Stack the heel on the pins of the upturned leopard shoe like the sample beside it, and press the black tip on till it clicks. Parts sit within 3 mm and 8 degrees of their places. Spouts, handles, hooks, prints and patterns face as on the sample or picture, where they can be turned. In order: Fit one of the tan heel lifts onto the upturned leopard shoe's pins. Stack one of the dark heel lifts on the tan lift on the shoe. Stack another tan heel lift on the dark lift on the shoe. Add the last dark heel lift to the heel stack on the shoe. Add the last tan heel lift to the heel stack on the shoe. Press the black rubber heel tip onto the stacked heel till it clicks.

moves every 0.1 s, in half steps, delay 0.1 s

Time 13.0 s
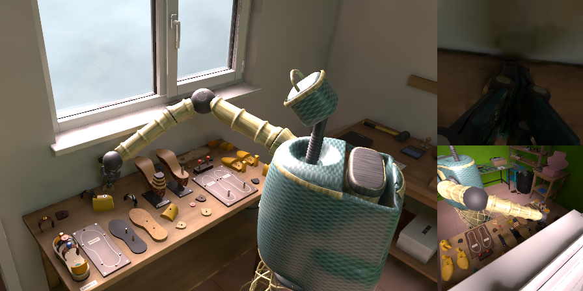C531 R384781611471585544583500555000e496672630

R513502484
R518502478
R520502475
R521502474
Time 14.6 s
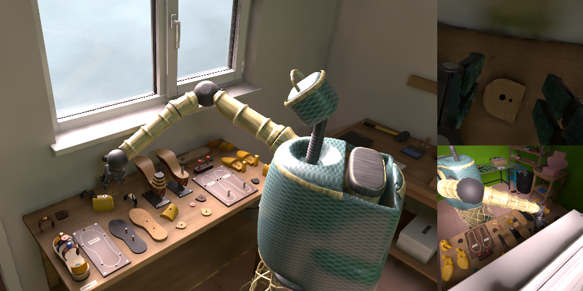C531 R392771602471585544584501555067e499662629

hold
hold
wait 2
R500494497496476489500
R500488497494452479500
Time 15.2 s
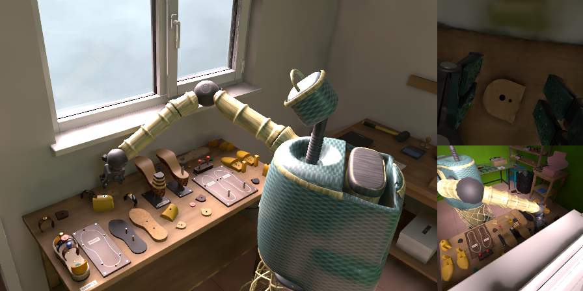C531 R392771602471585544584500555066e499662629

R502488501492438478500
R500492500491430480500
R499496502491428482500
R499496502490430487500
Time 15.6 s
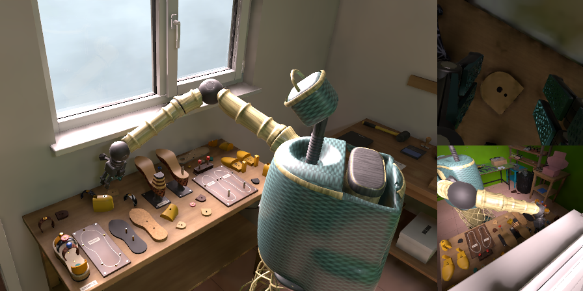C531 R392769601469591527553493585066e504663639

R498496499492430491500
R498498499491430495500
R500502497491430498500
R500504500493432502500
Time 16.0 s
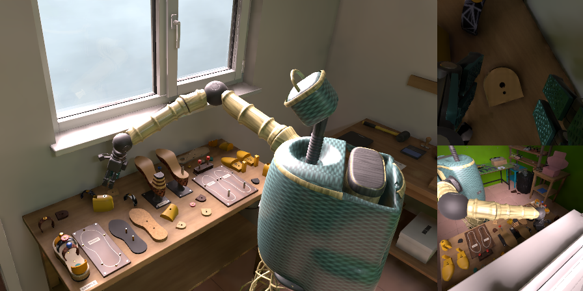C531 R392768601468595505503496600066e510670650

R498506499493440505500
R498508499495452506500
R500506497496474505500
R501500498499492502500
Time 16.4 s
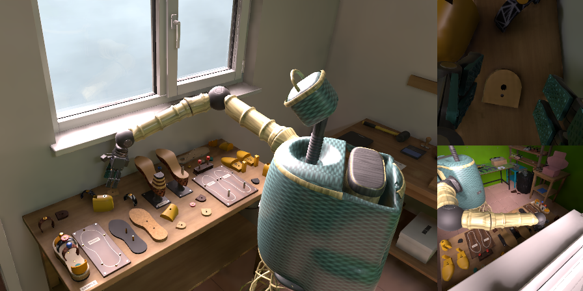C531 R392770601468593485457500590066e515681659

hold
R500500497500500500500
R498504499
R500516500
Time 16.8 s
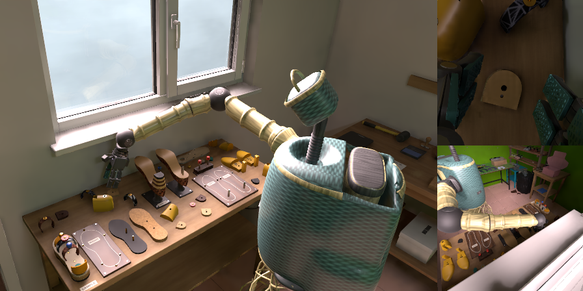C531 R392770601468593484456500590066e515681659

R501532498
R500550497
R500558497
R500546500
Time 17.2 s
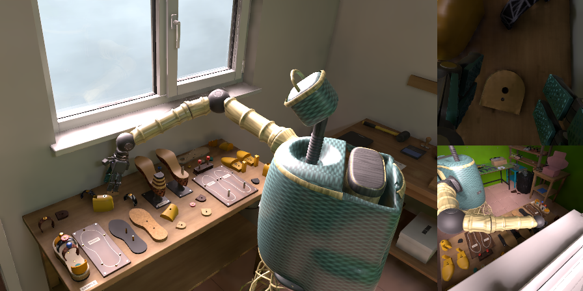C531 R392776601468593484456500590066e514684659

R502526501
R500508500
hold
hold
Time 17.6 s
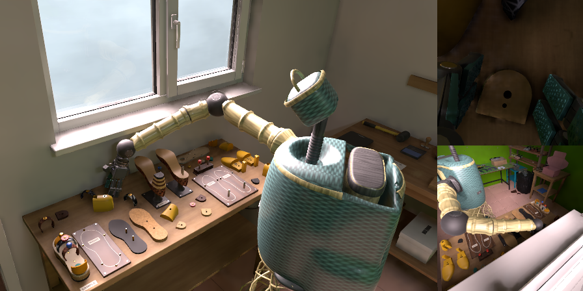C531 R392783600468593484456500590066e513687658

R500500500500500500460
R500500500500500500460
R500498500500500500460
R501498498500500500490
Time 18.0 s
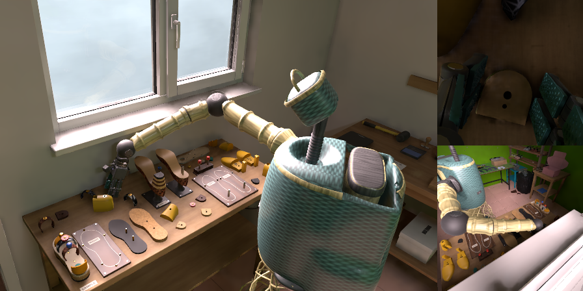C531 R392783601468593484456500590054e512688658

R501498498500500500490
R500500500500500500490
hold
hold
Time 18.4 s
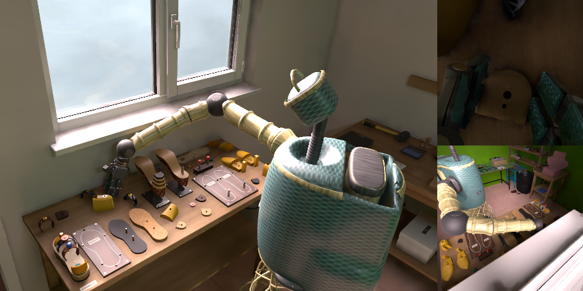C531 R392783600468593484456500590053e513688658

hold
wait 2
R501484498
R503466497
R513440484
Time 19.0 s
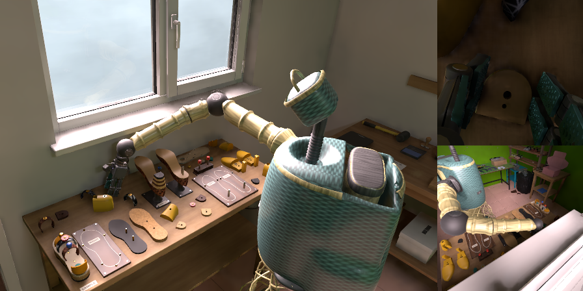C531 R392781600468593484456500590053e513687658

R528422469
R546414450
R560416438501498498500
R565412442507490498500
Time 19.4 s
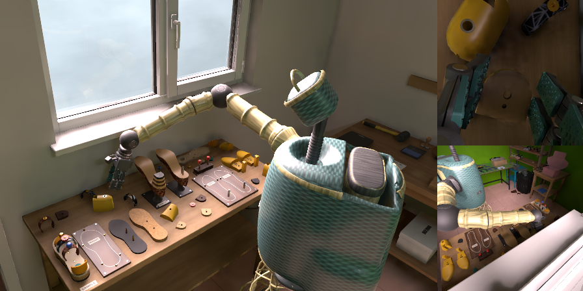C531 R399765593467593484456500590053e517677660

R563406454513480497500
R560402474523462498500
R558404495530446498500
R558422514534438499500
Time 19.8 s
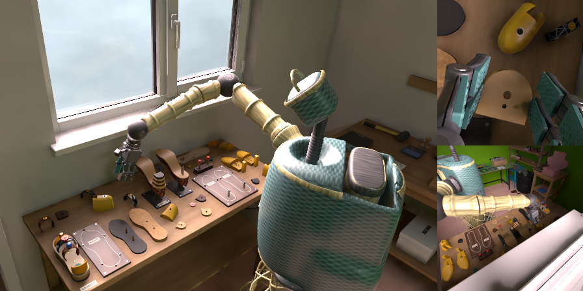C531 R412745585470595490439488578053e523662660

R563444528536436501500
R569466538534434502500
R573482544533432501500
R575492548527430496500
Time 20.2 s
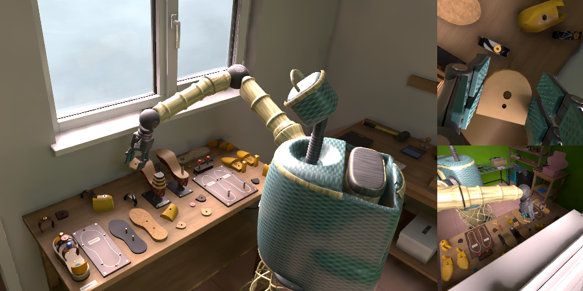C531 R426734592469595500411471536053e533653665

R572498551519430490500
R569500551512430482500e558530550
R568502550505430475500
R563502549492432468500
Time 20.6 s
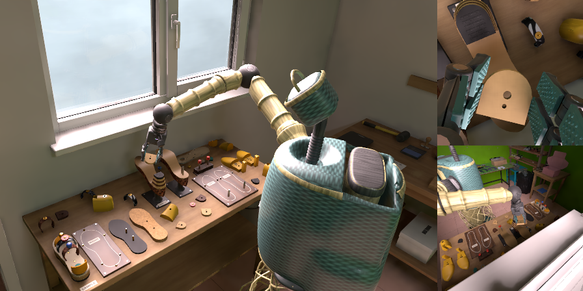C531 R442733602477597498404477483053e547655675

R560500549485436465500
R567502554476440460500
R571504558472448459500
R571516555475462467500
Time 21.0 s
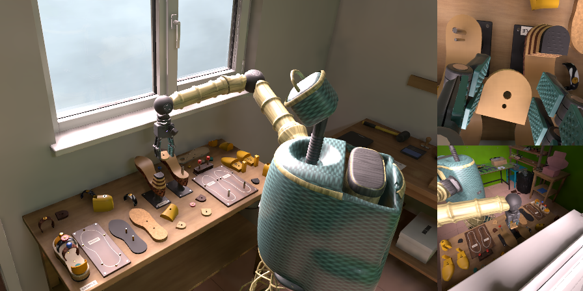C531 R458733615512597480420497440053e557666684

R565528547483476476500
R543534530490488487500
R518532512
R506520502
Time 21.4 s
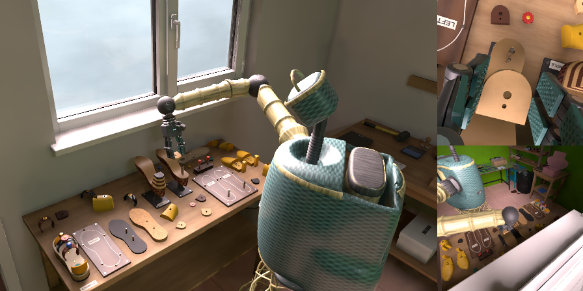C531 R467739622524593473427499432053e561671688

hold
R500500500
hold
hold
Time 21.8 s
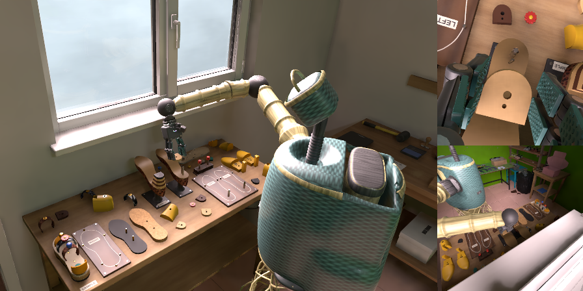C531 R467740623525593474427500431053e562672688

hold
R506500492
R513500484
R520502478
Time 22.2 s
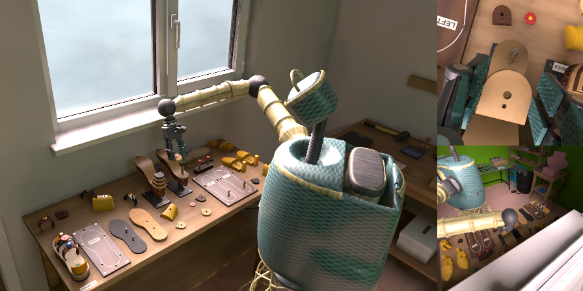C531 R468741622525593474427500431053e562672688

R526502472
R527504470
R526504472
R520506478
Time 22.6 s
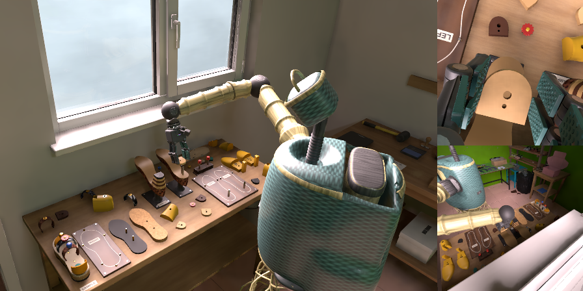C531 R473742616525593474427500431053e564672689

R517508483
R509508489
R505508494
R503506497
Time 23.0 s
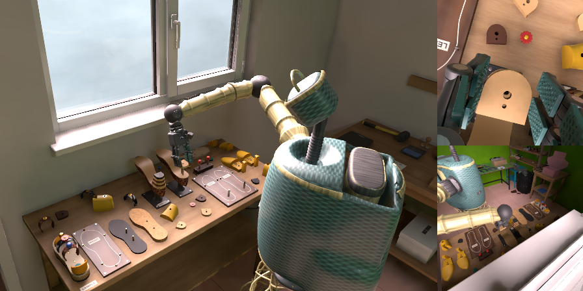C531 R476743613525593474427500431053e565673689

R501506498
R498506499
R498508499
R501510498
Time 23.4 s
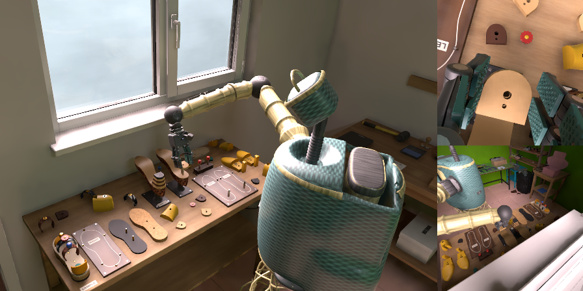C531 R477745613525593474427500431053e564673690

R501510498
hold
R498500499
hold
hold
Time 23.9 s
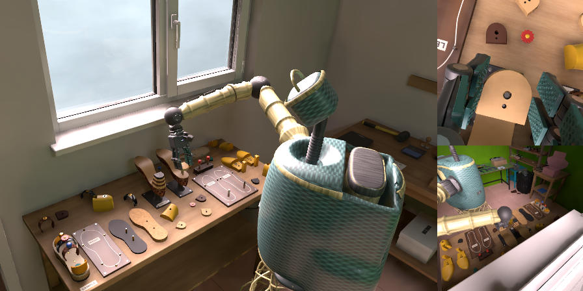C531 R477747613525593474427500431053e564674690

R501506498
R501514498
R498522499
R498524499
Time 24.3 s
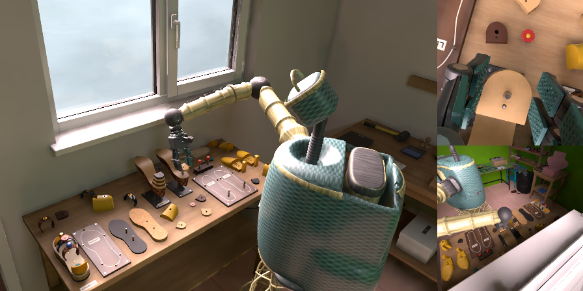C531 R477749613525593474427500431053e564675690

R500526500
R501526498
R501526498
R498522499
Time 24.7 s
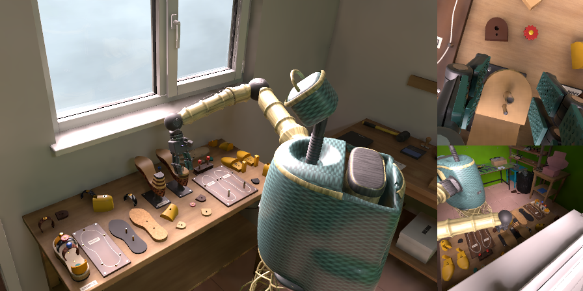C531 R477754613525593474427500431053e563676690

R498514499
R500508500500500500514
hold
hold
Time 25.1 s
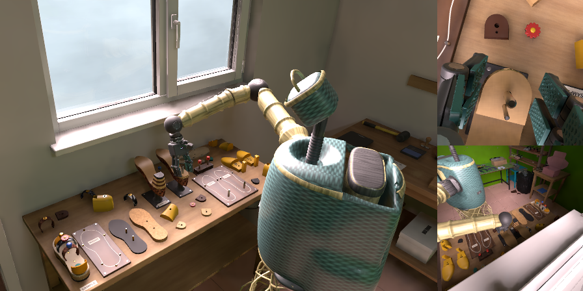C531 R477757613525593473427500431066e563678690

hold
hold
R500500497
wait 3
R500486500
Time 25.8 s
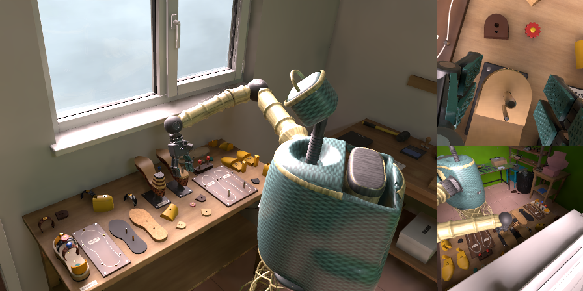C531 R477758613525593473427500431067e562678690

R500468500
R500444497
R495430493500500500493
R475434480502502501500
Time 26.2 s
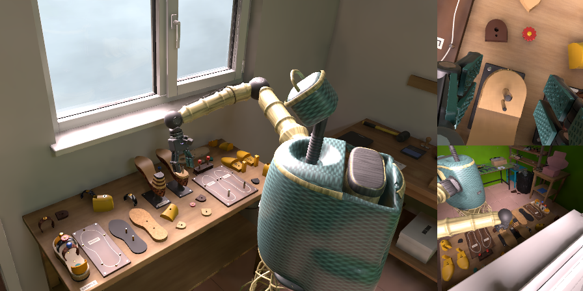C531 R476749613525593473427500431067e564675690

R452450464505504504500
R429470445510510513500e443472469
R415486431515518523500e433470461
R411494425519528531500
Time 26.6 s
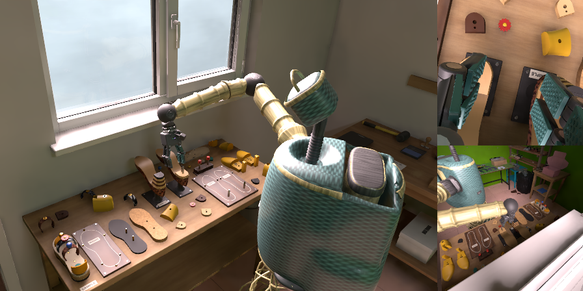C531 R462740602514597478422497437060e552667683

R408498426519536536500
R408498426518544538500
R410500427515550538500
R408500426508554535500
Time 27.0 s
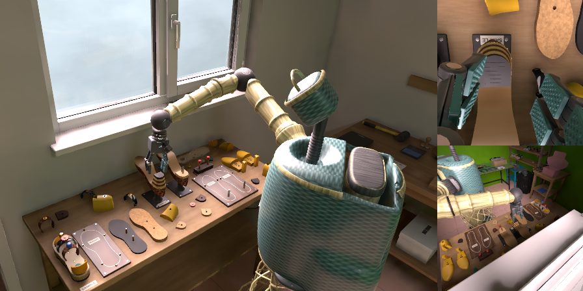C531 R445739588488599490410485459060e542659674

R408502426502556530500e427470428
R406500426495556522500
R403502429487554516500
R402502430481552508500
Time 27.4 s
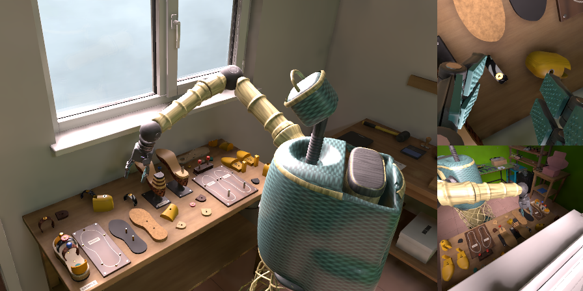C531 R423740570468595499405468502060e522652654

R402506433475552503500
R398512438470552499500
R395518443466550498500
R394528450463548498500
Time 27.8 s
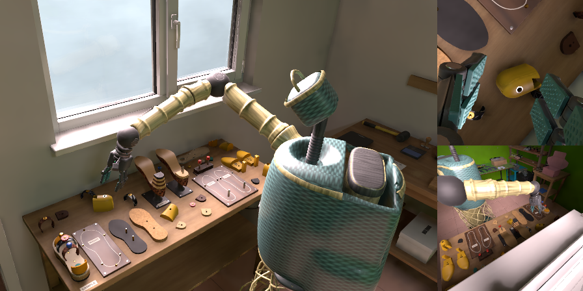C531 R404741558468594494412472539060e510655643

R394532455462546500500
R395536458462542502500
R396538459465536505500
R396544469469528506500
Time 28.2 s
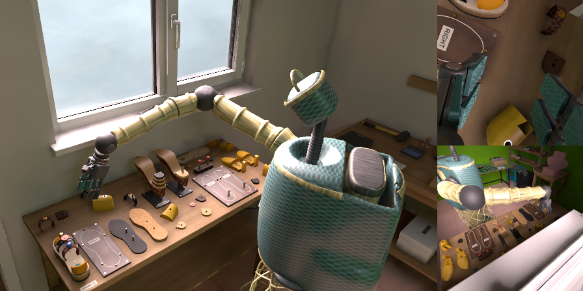C531 R379749547464590477432491572060e495673629

R393550483474520507500
R397558506482514506500
R406562530488508506500
R421560546
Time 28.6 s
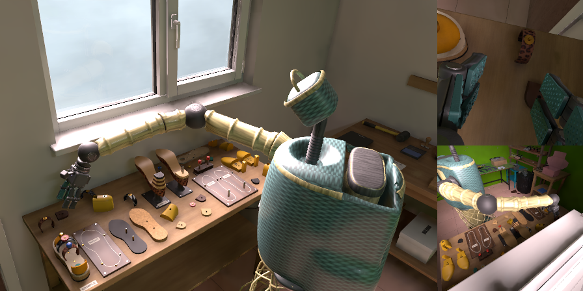C531 R359758546459586469440500580060e489687621

R437554555
R459540544500502503500
R476524529
R490512515
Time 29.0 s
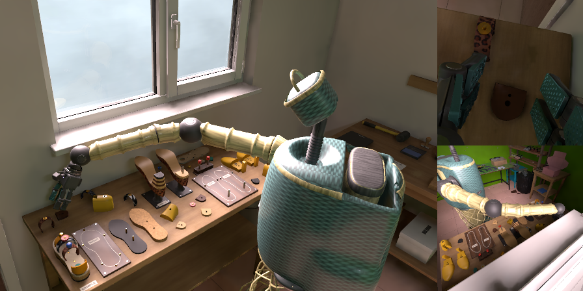C531 R347768555458585468440501580060e484702612

hold
hold
hold
hold
R499500502
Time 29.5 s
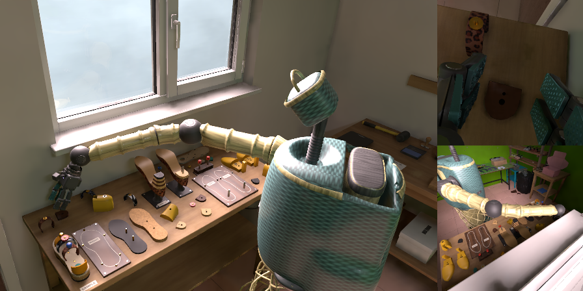C531 R347769556457585468441500580060e484702612

R497508500
R497522497
R495542496
R495556496500502500500
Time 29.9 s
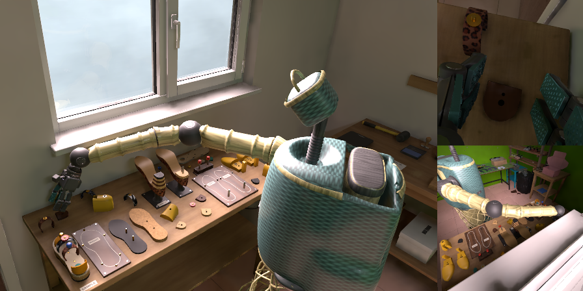C531 R346772556457585468441500580060e484704611

R497556497
R498536499
R501518498
hold
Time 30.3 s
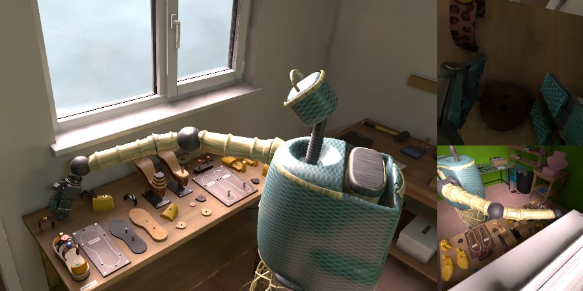C531 R345783555457585469441500581060e483711609

hold
R500498500500500500460
R500500500500500500460
R500500500500500500460
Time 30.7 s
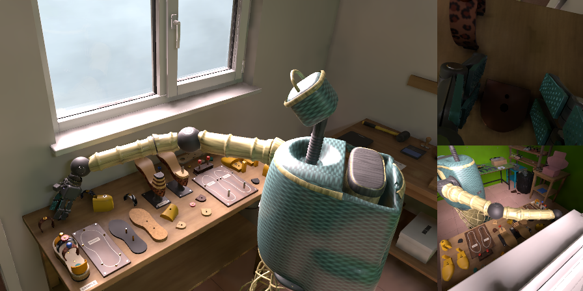C531 R345783555457585469441500581053e483711609

R500500500500500500490
R500500500500500500490
R500500500500500500490
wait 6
R502500501
hold
hold
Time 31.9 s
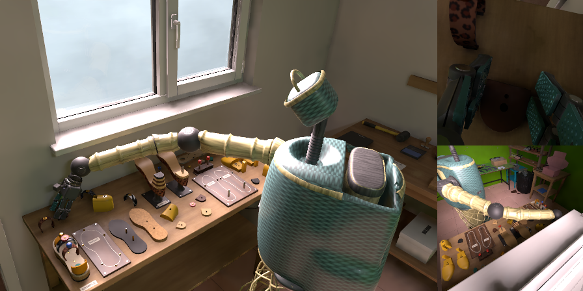C531 R346783556457585469441500581050e483711609

hold
R501488498
R503470497
R514442483
R529422467
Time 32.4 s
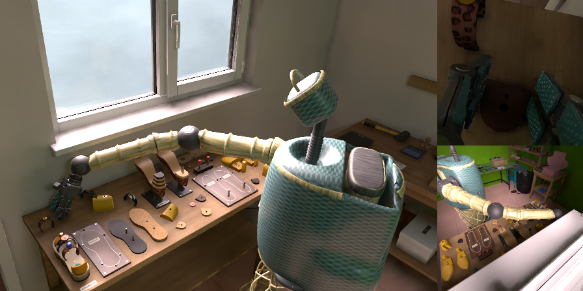C531 R346780556457585469441500581050e483709610

R549414452
R567418446501502498500
R584424457501506496500
R596430477499510494500
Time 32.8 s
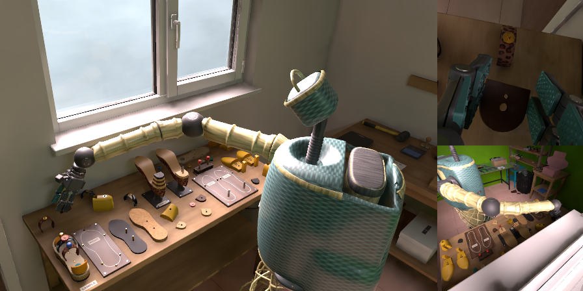C531 R356763547456585470442499582050e487693618

R606440503499518492500
R610450523502524488500e553398556
R610456536503532487500
R609460540503538487500
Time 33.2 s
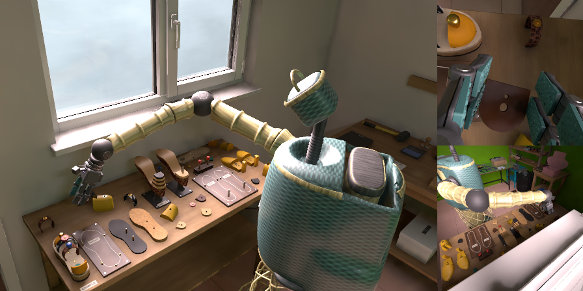C531 R380749547457587477456502590050e499666633

R610464543502544488500
R609468547503546490500
R608474554505548491500
R606482560505550491500
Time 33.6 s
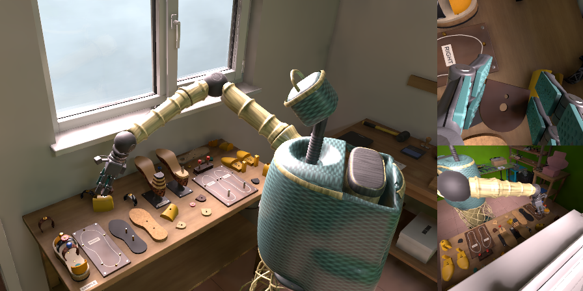C531 R401742556457590490482502598050e509651638

R602490565505550494500
R600496571505550497500
R598498572506550499500
R600500571506550502500
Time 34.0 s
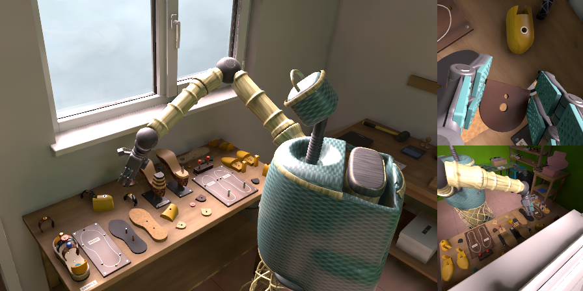C531 R423740570459591508519500598050e523636643

R600500571506548505500e556464523
R598500572506546508500
R597502574506542508500
R598500572505538507500
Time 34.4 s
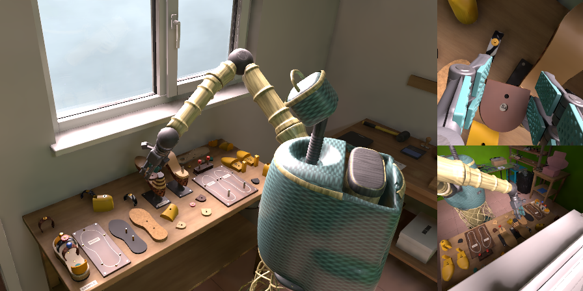C531 R447740587461588527554499584050e539627651

R600500571505532507500
R601500569505526507500
R597500561503518503500
R589500549503510500500
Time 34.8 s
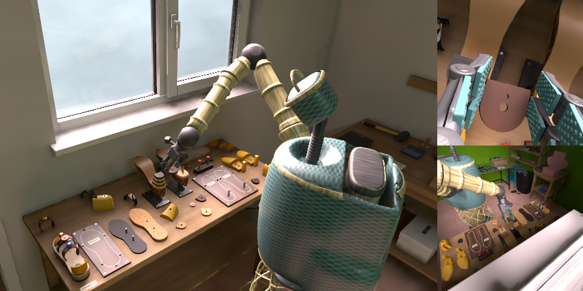C531 R465740600462585536570500572050e551624657

R566500533503506500500
R540500520
R516502508
R504500501
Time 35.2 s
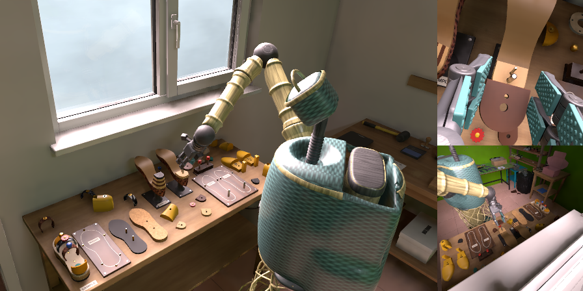C531 R480740608464585539573500568050e564625665

hold
hold
R495500503
R490500510
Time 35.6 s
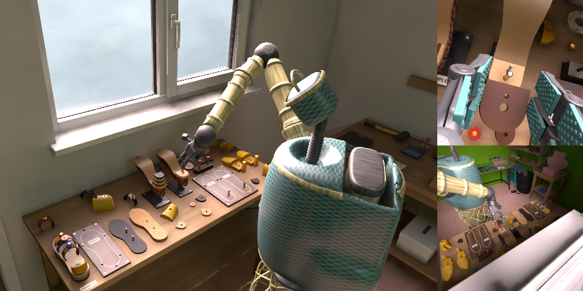C531 R481740609464585539573500568050e564625665

R485502516
R482502522
R480504522e505516517
R481504520e501516514
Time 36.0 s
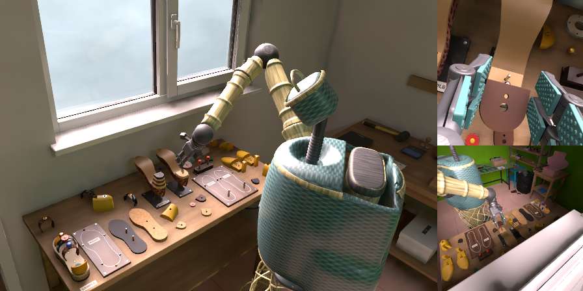C531 R478740612464585539573500568050e564626666

R486506517e501510508
R488506511e498506506
R492508506e495506503
R496508505e496504502
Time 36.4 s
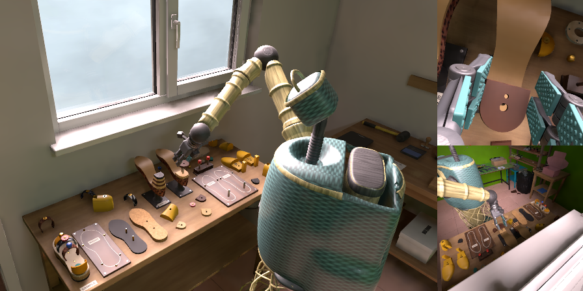C531 R474742616464585539573500568050e564629668

R499508502e497502500
R500506500
R501506498
R501508498
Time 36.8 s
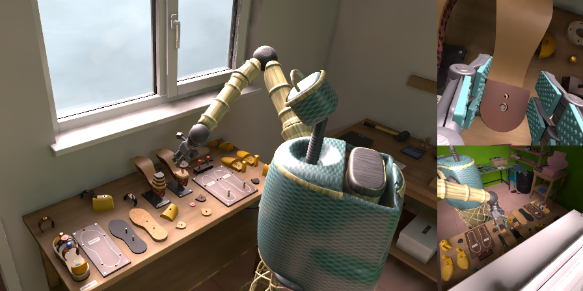C531 R474744617464585539573500568050e563630668

R501510498
R500508500
R498506499
hold
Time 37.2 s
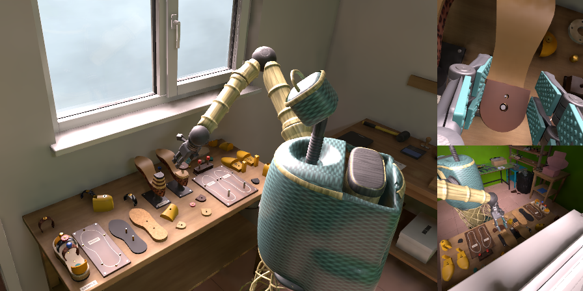C531 R474745616464585539573500568050e562630668

hold
R501498498
hold
hold
R500506500
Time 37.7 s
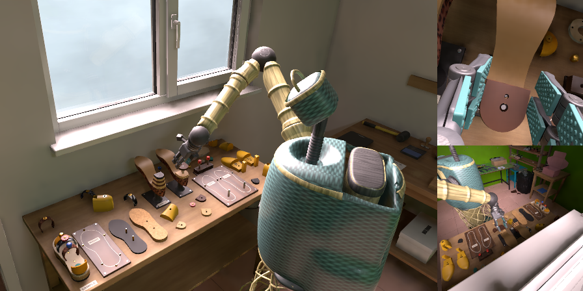C531 R474746616464585539573500568050e562630668

R500516500
R500524500
R500526500
R501526498
